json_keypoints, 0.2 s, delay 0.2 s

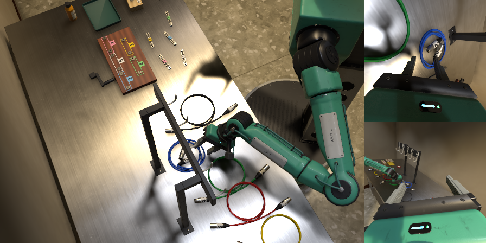R 466 -34 477, 25 96 -12, 89 -17 43, 110. L 395 477 43, 56 18 -81, 82 -5 56, 49. Camera 297 1075 1505, 12 -43 -90, -98 -18 -4
{"right": {"points": [435.8, -149.4, 491.3, 408.1, -22.7, 448.7, 523.2, -45.4, 504.6]}, "left": {"points": [327.6, 455.4, 139.5, 423.9, 474.8, 62.3, 366.6, 478.3, 23.1]}}

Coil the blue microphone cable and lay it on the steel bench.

{"right": {"points": [435.5, -149.4, 490.7, 407.9, -22.7, 448.3, 523.0, -45.5, 504.3]}, "left": {"points": [337.3, 458.4, 199.1, 453.2, 476.7, 135.4, 356.7, 482.5, 69.2]}}
